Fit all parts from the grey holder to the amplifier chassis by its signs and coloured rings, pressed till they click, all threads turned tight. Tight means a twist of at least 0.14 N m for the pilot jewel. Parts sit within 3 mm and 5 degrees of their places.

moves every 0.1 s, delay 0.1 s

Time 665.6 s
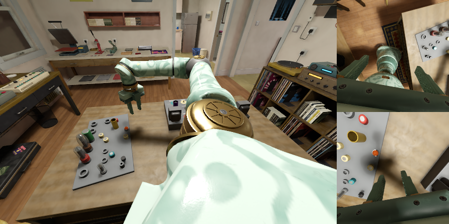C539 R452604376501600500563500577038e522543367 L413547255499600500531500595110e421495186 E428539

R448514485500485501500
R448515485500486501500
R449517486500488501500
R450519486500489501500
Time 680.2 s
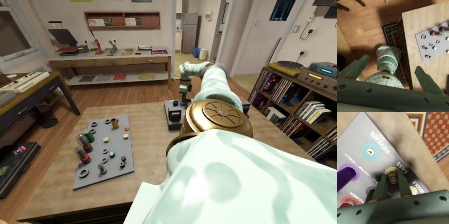C539 R528621429500600500534500594023e543548363 L413547255499600501531500595110e421495186 E428539

hold
R500503504500500500513
hold
R500503504
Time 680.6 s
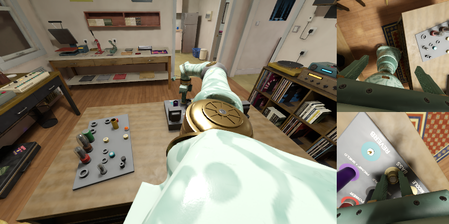C539 R528621429500600501534499594036e543548363 L413547255499600500531500595110e421495186 E428539

hold
R499502503
R499493502
R500483501
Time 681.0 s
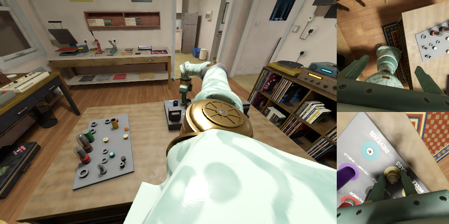C539 R528621429500600501534499594036e543548363 L413547255499600500531500595110e421495186 E428539

R501472495499500500500
R504464488499500500508
R507463479
R508468472
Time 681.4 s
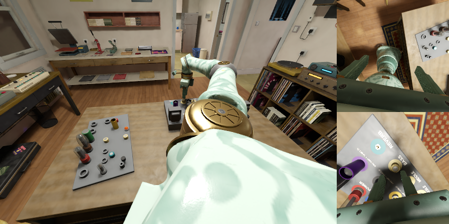C539 R529608426500600500534500594044e551547359 L413547255499600500531500595110e421495186 E428539

R508481470e538498476
R507495473e532502477 L499501502
R504510483e521504484
R502520492e512506490
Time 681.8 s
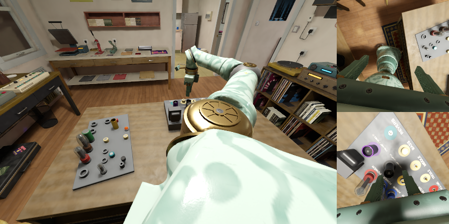C539 R533599412500600501534499594044e567547350 L413547255499600500531500595110e421495186 E428539

R500517498e506506495
R499508501
hold
hold
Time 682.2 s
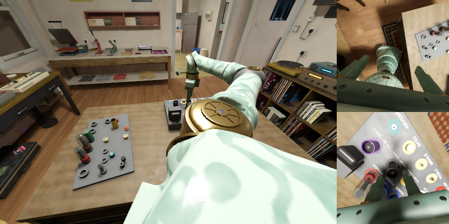C539 R533604410500600500534500594044e568548349 L413547255499600500531500595110e421495186 E428539

R500502502
hold
R499502502
hold
R499501501
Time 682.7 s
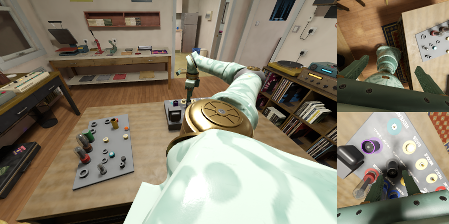C539 R533604410500600500534500594044e568548349 L413547255499600500531500595110e421495186 E428539

R500501500
R500501501
hold
hold
R498508502
